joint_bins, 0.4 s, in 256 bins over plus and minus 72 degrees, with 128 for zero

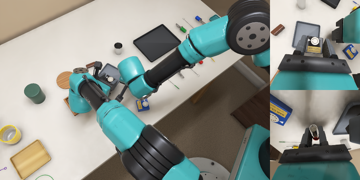R joints -14 54 99 -50 45 136, 673 -127 36, 4 -23 -97, 99 17 1, 23. L joints -11 70 55 45 57 76, 764 -73 63, -1 -83 -55, -100 0 2, 50. Camera 481 272 872, 18 -41 -90, -86 -51 5

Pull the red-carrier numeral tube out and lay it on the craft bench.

129 131 128 125 126 131 0 128 128 128 128 128 128 108
